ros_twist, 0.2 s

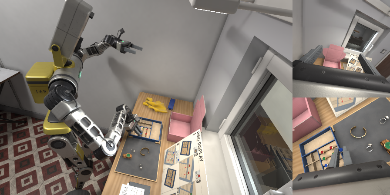R 455 -155 87, 56 -25 -79, -57 -81 -14, 12. L 448 149 530, 85 -52 -7, -51 -85 14, 110. Base. Camera 253 -822 903, 24 77 -60, 97 -21 12

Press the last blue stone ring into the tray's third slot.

right_twist: {linear: {x: -0.016, y: 0.147, z: -0.035}, angular: {x: -0.72, y: -0.44, z: 0.68}}
right_gripper: {position: 0.000}
left_twist: {linear: {x: 0.000, y: 0.000, z: 0.000}, angular: {x: 0.00, y: 0.00, z: 0.00}}
left_gripper: {position: 0.110}
cmd_vel: {linear: {x: 0.000, y: 0.000}, angular: {z: 0.00}}
